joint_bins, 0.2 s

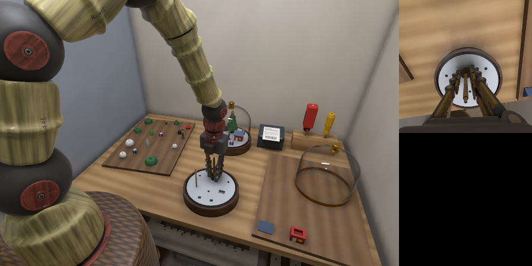R joints 29 17 39 98 0 26 164, 464 -241 68, -1 0 -100, -23 -97 0, 23. Torso joints 285. Base. Camera -164 -379 668, 81 24 -54, 27 -96 -3

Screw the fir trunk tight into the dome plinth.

128 128 128 128 127 129 130 73 128 128 128 128
